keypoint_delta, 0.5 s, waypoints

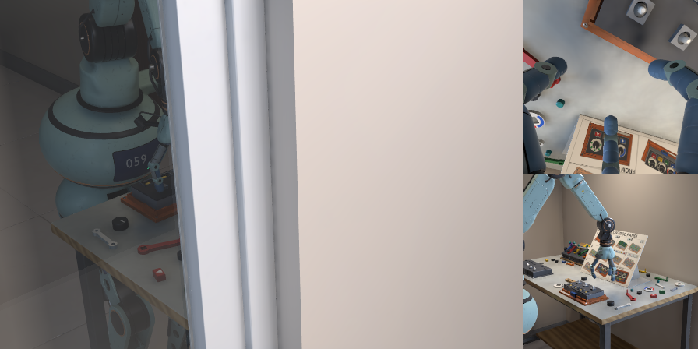R -199 806 1651, 0 100 1, 78 -1 62, 90, tips 0 -58 146, 45 26 147, -43 25 146. Base. Camera 905, -2 44 90, 100 4 0

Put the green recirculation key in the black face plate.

R508501421530499525470500471t500520500i480489500m519489500
